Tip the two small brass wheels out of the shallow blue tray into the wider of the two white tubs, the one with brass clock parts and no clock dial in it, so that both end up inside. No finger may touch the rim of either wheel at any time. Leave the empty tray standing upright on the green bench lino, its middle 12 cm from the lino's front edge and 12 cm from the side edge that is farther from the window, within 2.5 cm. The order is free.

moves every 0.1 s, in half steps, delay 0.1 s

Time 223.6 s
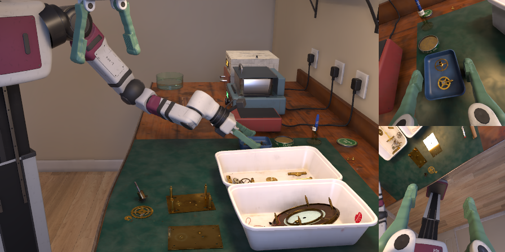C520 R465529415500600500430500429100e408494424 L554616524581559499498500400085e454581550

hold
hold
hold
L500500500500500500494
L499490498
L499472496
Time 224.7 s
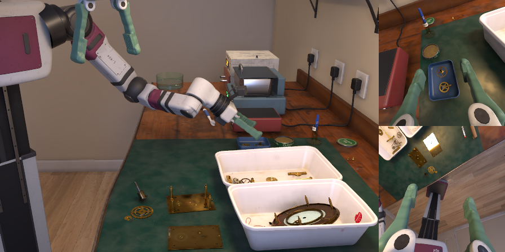C520 R464528416500600500430500429100e408493424 L553604520580560503504500400077e457579549

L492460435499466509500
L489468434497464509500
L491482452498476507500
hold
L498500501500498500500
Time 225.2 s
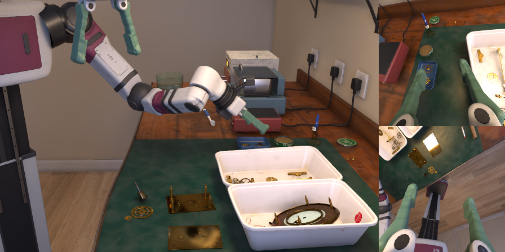C520 R465529415500600500430500429100e408492425 L551594503572566523532498405071e464578523

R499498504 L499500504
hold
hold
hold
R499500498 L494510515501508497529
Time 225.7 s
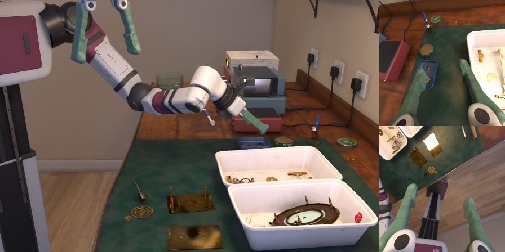C520 R465528416500600500430500429100e408492425 L551594504571566524533498406071e464578523

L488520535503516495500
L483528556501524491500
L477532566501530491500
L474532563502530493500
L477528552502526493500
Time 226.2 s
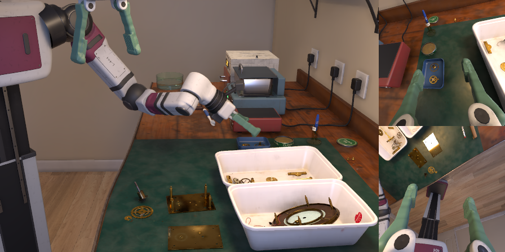C520 R465529415500600500430500429100e408491425 L547600514578562512516499401087e456582541

L483520537503520495500
L489512525501512497500
L493506511502506499500
hold
L500502500
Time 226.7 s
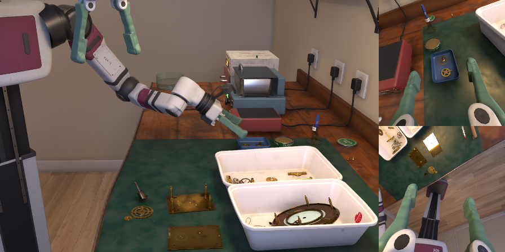C520 R465528415500600500430500429100e408491425 L543605524581559500500500400100e449581558

hold
L503502501
L514514498
L526526496500502500500
L532532494
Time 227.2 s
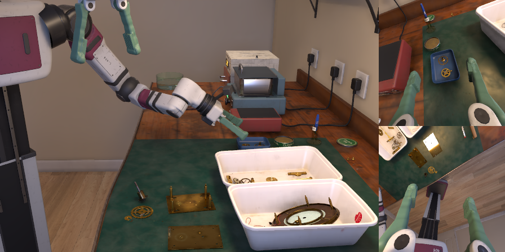C520 R465528415500600500430500429100e408492425 L543606524581559500500501400100e449581557

L530534496
L524528496
L516522497
L508516499
L506510500
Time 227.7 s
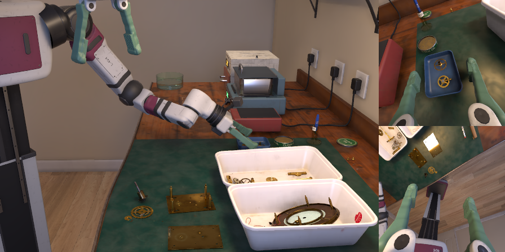C520 R465529415500600500430500429100e408491425 L552615522581559500499501400100e452582550

hold
L500502500
hold
hold
L500498500500500500470
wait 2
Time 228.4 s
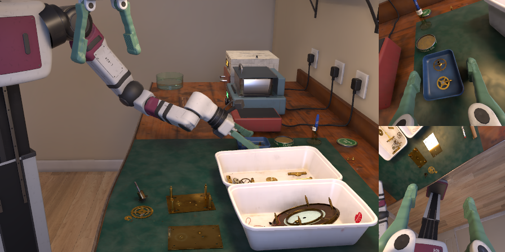C520 R465528415500600500430500429100e408491425 L552616522581559500499501400100e453582549

L500500500
hold
hold
hold
hold
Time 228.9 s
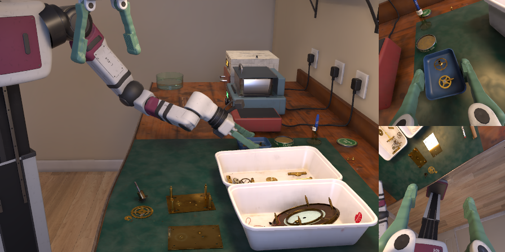C520 R465528415500600500430500429100e408491425 L553616523581559500499501400077e453582549

hold
L498500501498500501492
hold
L500500500500500500500
hold
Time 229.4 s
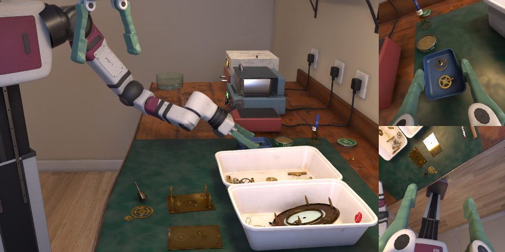C520 R465528415500600500430500429100e408491425 L552616523581559499499500400076e453582549

hold
hold
hold
L499482498
L498462494
L497448484501496502500
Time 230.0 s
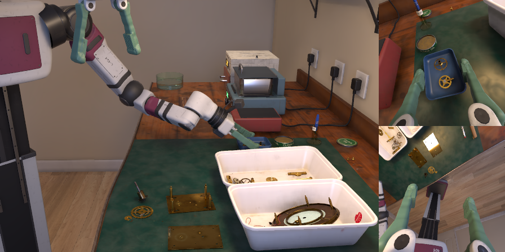C520 R465529415500600500430500429100e408491425 L552615522581559499499500400076e453582549

L495440472499490503500
L495440458497480505500
L495446447498472507500
L493454439499466509500
L492464435499464509500
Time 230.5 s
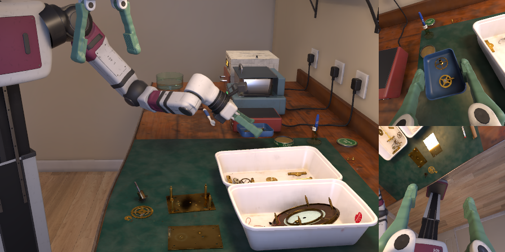C520 R465528416500600500430500429100e408491425 L551600514578562509513499401076e459581541

L489472434497466509500
L488476432497466509500
L487480428497466509500
L487484422498468507500
L489492420498472507500
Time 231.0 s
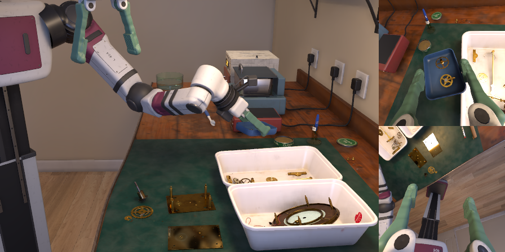C520 R465528415500600500430500429100e408491425 L548592495565569532545499411076e466574510

L487496422497480505500
L490498436499488503500
L493502454
L497502478498498501500
hold
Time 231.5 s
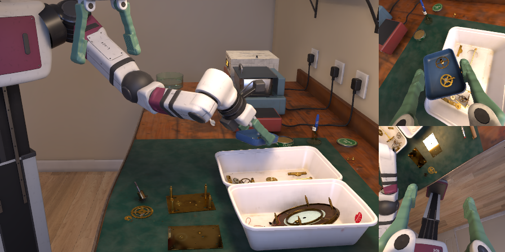C520 R465529415500600500430500429100e408491425 L546591476556571542559500420076e467560489

hold
L499500503
hold
hold
hold
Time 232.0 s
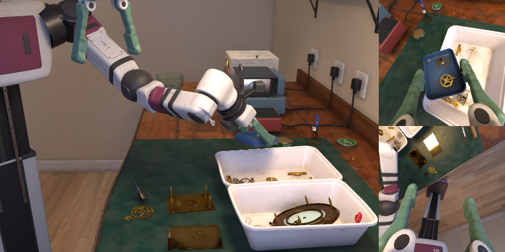C520 R465529415500600500430500429100e408491425 L546591476556572541560500420076e467560488

hold
L497498497494492502500
L493496492487484504500
L489494491483476506500
L486492490479472507500
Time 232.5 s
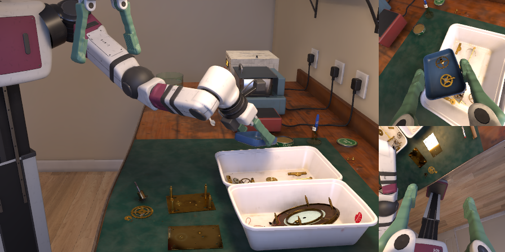C520 R465528415500600500430500429100e408491425 L545591475551576541566496425076e468558487

L488492489477472507500
L488494489477472507500
L490494489477470507500
L492494488477470507500
L494496489477472506500
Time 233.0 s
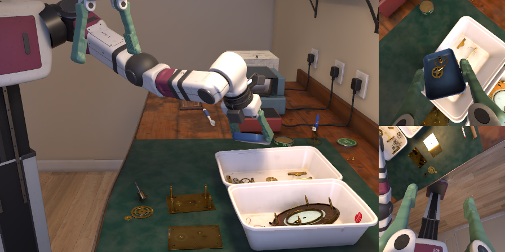C520 R465528415500600500430500429100e408491425 L542589471534587535585488449076e471548484

L497500490474474504500
L499504490475474506500
L501504491475474506500
L505506490472474505500
L508510491472476503500
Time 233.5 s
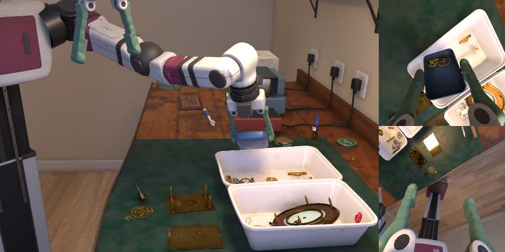C520 R465528415500600500430500429100e408491425 L541590468522595520596483476076e475542485

L510512491472478503500
L514514491470478504500
L516516493470478505500
L519514494468480504500
L521510493467482502500
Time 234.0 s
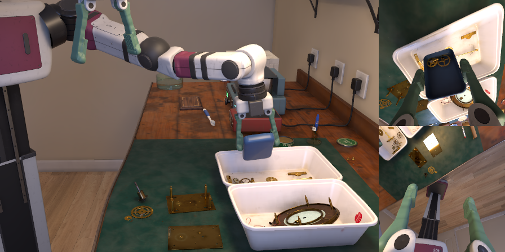C520 R465528415500600500430500429100e408491425 L545594466515599497599485502076e479539490

L523510493467482502500
L523506494467482502500
L523504494466484500500
L525504494464486499500
L527502498464486499500
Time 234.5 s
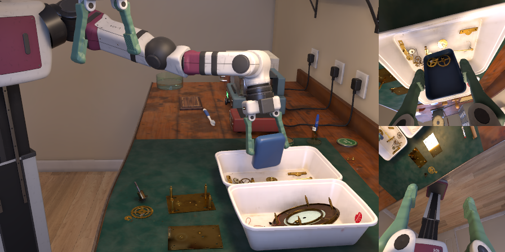C520 R465529415500600500430500429100e408491425 L551597464517593468597491523076e482540498

L527500500465486497500
L526500502465488497500
L525498505465490495500
L525498507464490493500
L521498508463490491500
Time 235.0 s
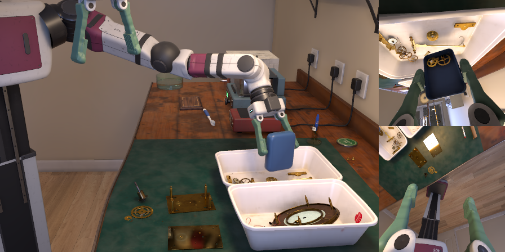C520 R465528415500600500430500429100e408491425 L558597465524577441593498536076e484545508

L520496510465490490500
L516494510472492490500
L509494510479494492500
L503496503488498495500
hold
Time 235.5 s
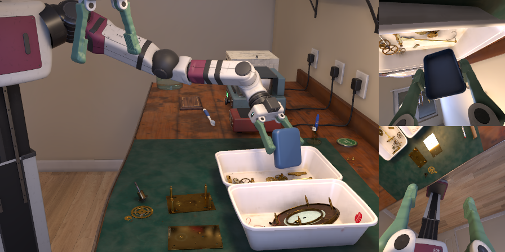C520 R465528415500600500430500429100e408491425 L563596467535557426590501543076e483552520

hold
L500500500
hold
hold
L496498501504504494500
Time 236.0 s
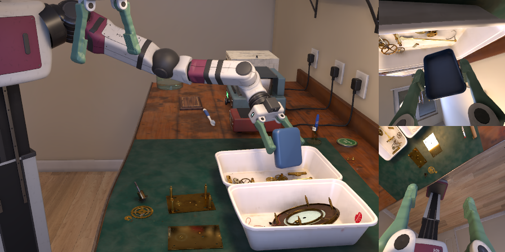C520 R465529415500600500430500429100e408491425 L563596467535556425590501543076e484551520

L494496502509510489500
L490494503515516482500
L487490504518518477500
L485490507520520477500
L484490507520520477500
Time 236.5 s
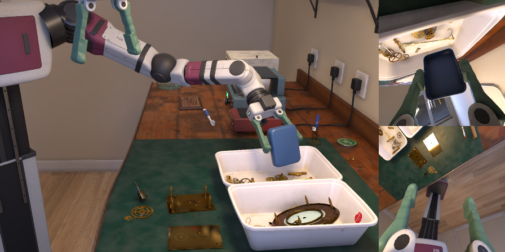C520 R465529415500600500430500429100e408491425 L561594468534561428594483530076e482556523

L481490506519520475500
L481490506519520475500
L479488507521520474500
L477488507521518474500
L475490508520518477500
